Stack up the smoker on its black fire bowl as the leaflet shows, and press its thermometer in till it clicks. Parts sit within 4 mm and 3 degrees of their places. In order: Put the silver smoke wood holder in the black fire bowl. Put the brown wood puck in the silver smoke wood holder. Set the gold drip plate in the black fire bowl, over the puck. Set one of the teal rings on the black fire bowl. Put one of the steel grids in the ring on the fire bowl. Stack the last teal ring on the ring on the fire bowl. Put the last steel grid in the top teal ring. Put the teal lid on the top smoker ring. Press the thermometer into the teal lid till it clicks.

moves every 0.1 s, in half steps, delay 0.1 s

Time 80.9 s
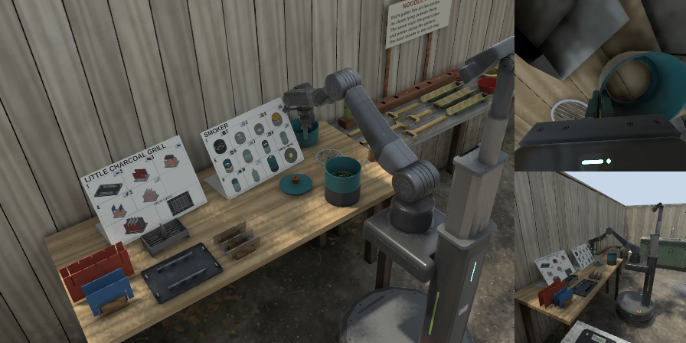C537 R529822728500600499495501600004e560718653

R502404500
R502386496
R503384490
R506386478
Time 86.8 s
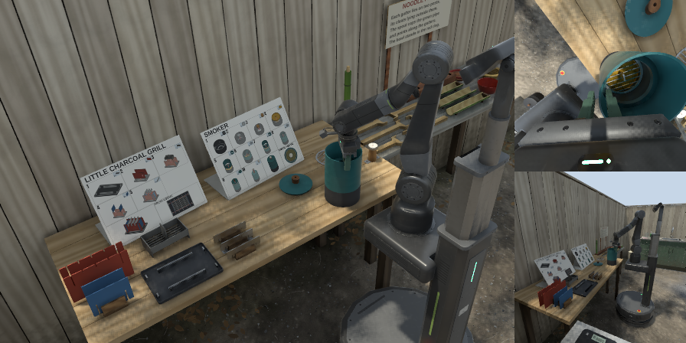C537 R560788620500600500495500600020e612666577

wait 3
R502488500
R502470502500500500510
R500442504500502502500
R497422512500504500500
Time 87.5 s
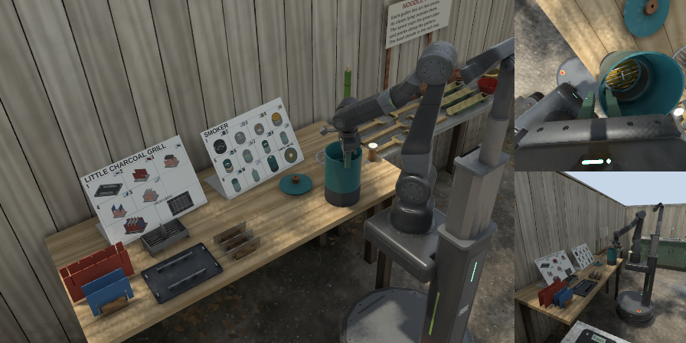C537 R561783621500600500495500600020e615666576

R493426542500510500500
R485448577500514500500
R479476601500516500500
R478500607500516498500
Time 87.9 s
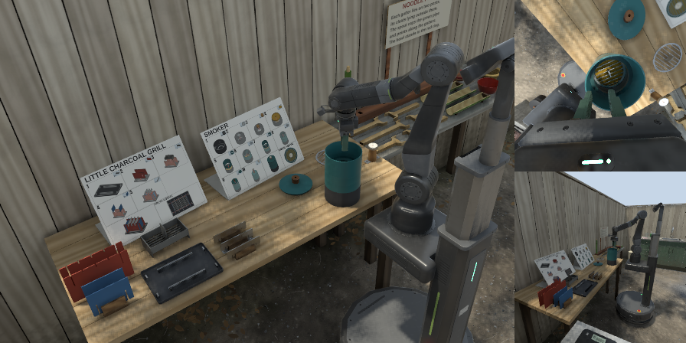C537 R558770632499600500503500600030e618666574

R480516607500518498500
R480524607500518500500
R482528607500516500500
R482530607502516500500
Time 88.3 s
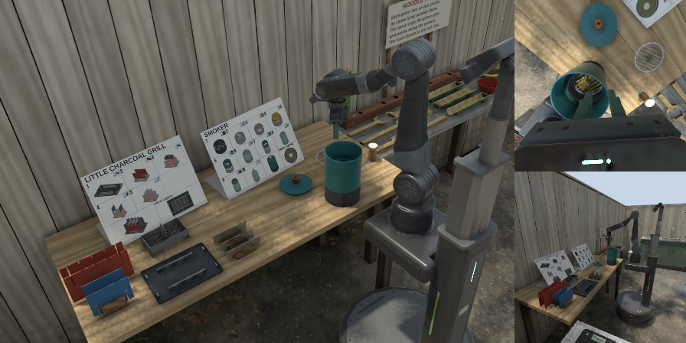C537 R554773654500600499516501599030e601667587

R486532607502516500500
R491534606502516500500
R497538604502516500500
R503540600502516500500
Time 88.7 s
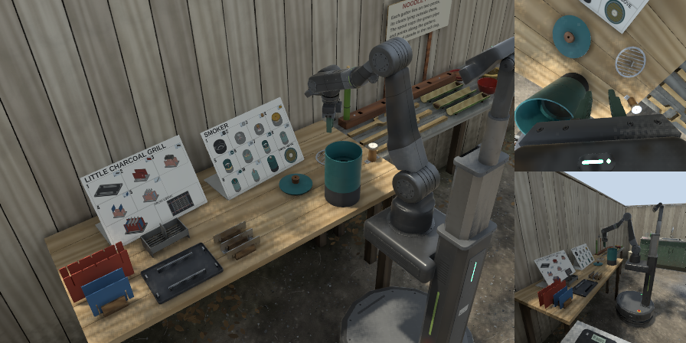C537 R551780677500600500527500596030e589672605

R511546597502518500500
R518554589502518500500
R519570576502516500500
R516586559502516500500
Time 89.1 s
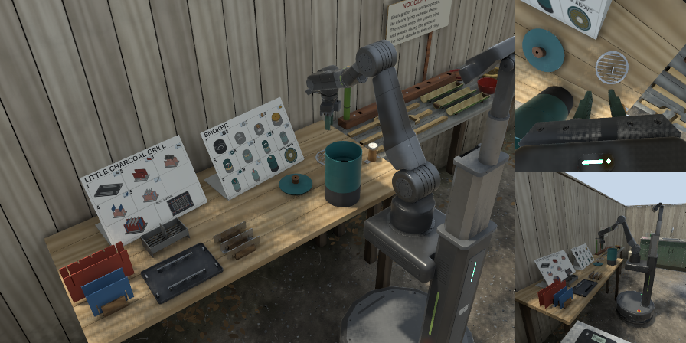C537 R553791697500600500539500592030e582681623

R511598541500516500500
R508602527500516500500
R505600516502516502500
R503592508502514502500
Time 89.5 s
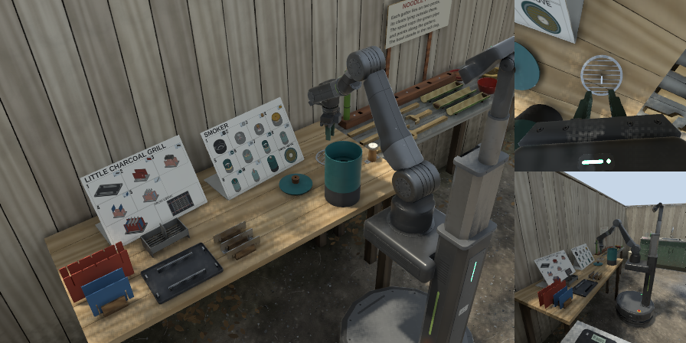C537 R555812706500600499550500587030e577692637

R502568502502510500500
R500542500500506500500
R500518498
hold
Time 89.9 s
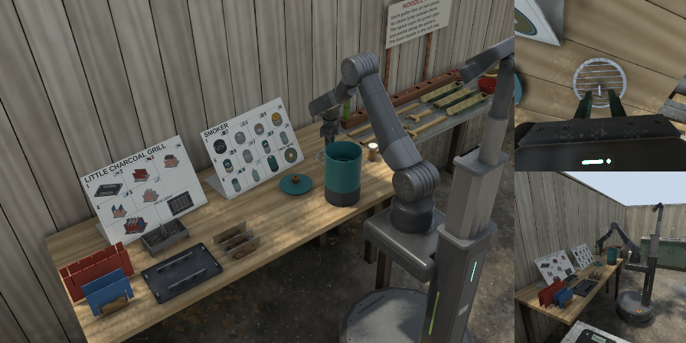C537 R555825707500600499555501583030e573699645

hold
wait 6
R500498496
hold
hold
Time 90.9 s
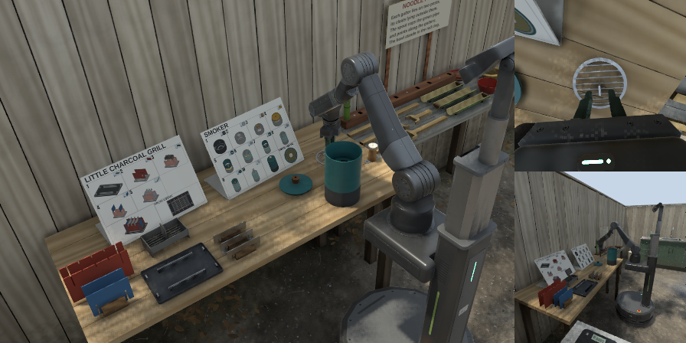C537 R555825707500600500555501583030e573700645

hold
R500506498502502500500
R500516496
R500530496500504500500
R500538498
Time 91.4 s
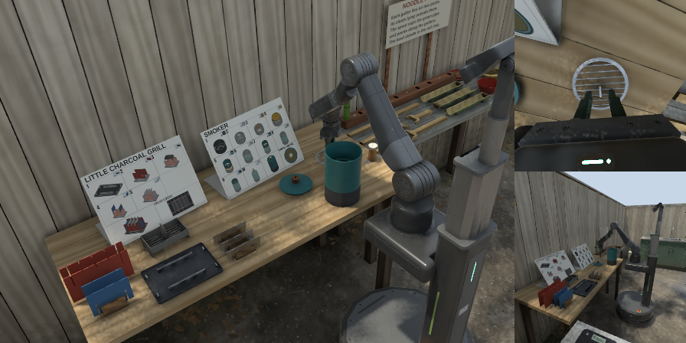C537 R555828706500600500556500583030e572700645

R500534498500502500500
R502524496
R500510498
hold
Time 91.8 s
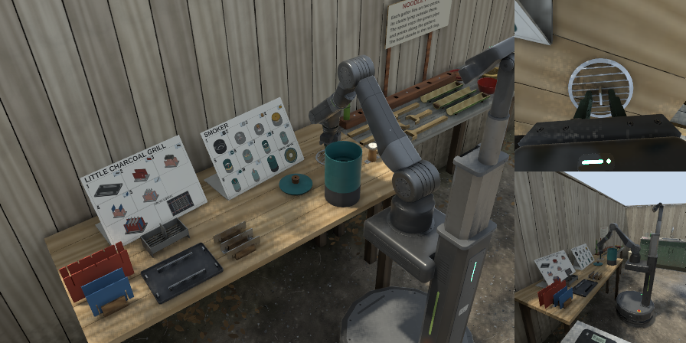C537 R555834706500600500557500582030e571704648

hold
R502498498500500500470
hold
hold
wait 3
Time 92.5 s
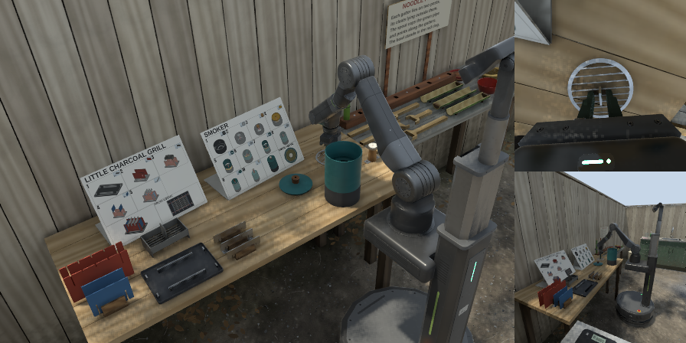C537 R555835706500600500557500582011e571704649

hold
hold
R500486498
R500468498
R500438498
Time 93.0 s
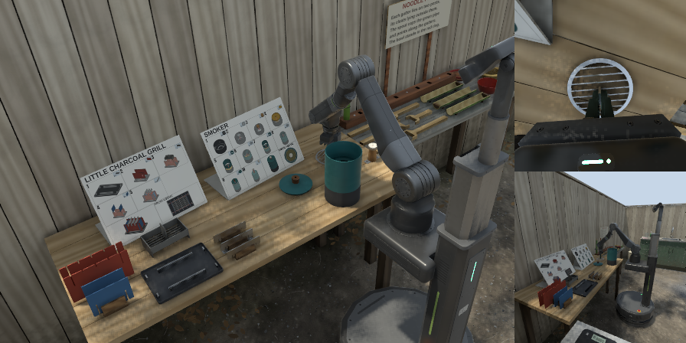C537 R555833706500600500557500582003e571704648

R500414500
R500398498
R500392498
R500388496
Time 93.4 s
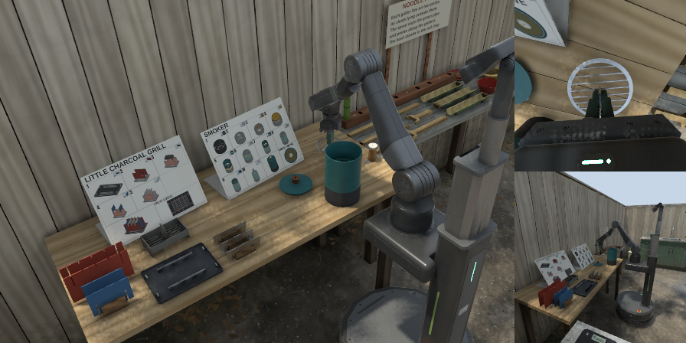C537 R555815706500600500557500582003e575695641

R503388492
R501392480
R502396468
R504404450
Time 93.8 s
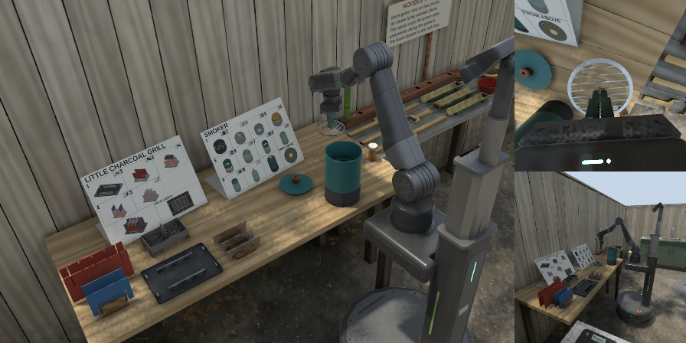C537 R555792704500600500557500582003e581685630

R505414434
R506428416
R507444406
R507460398
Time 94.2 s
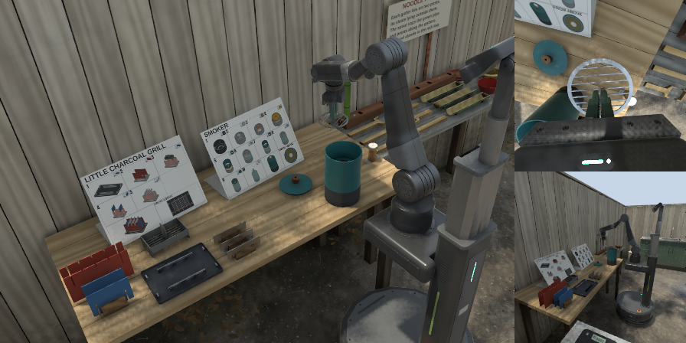C537 R557775689500600500557500582003e588676614

R505472394
R506482390
R508486388
R508490388
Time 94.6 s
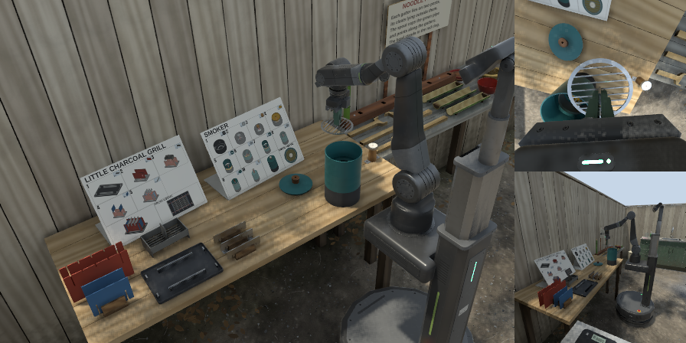C537 R558769666500600501557500582003e597669596

R508494390
R507502396
R506508408
R502516438
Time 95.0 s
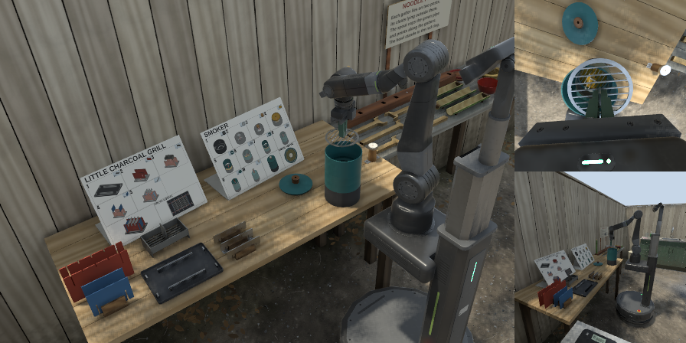C537 R560769644500600501557500582003e608666581

R500520466
R499514488
hold
hold
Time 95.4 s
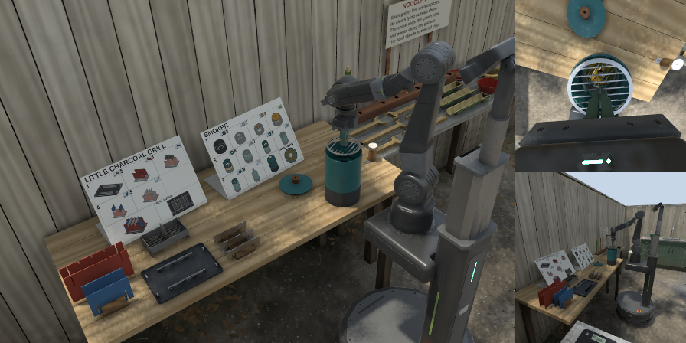C537 R560772637500600500557500582003e612666577

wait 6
R502500502
hold
hold
hold
R500510500
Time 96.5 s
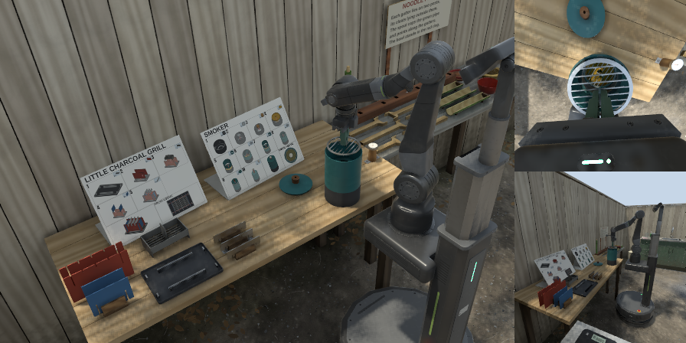C537 R560772638500600500557500582003e612666578

R500524498
R500544500
R500560500
R500570500
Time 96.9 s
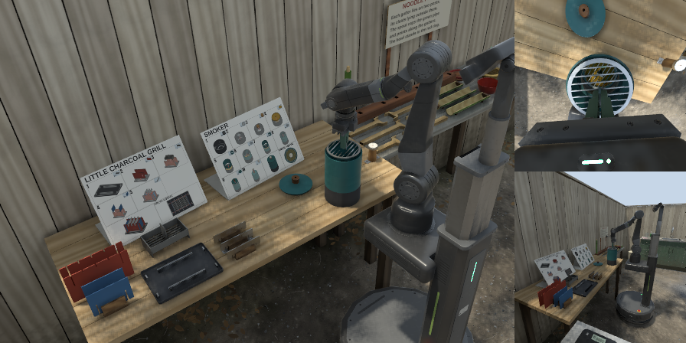C537 R560777638500600500557500582003e609666580

R500568500
R502554500
R502540500
R502528498
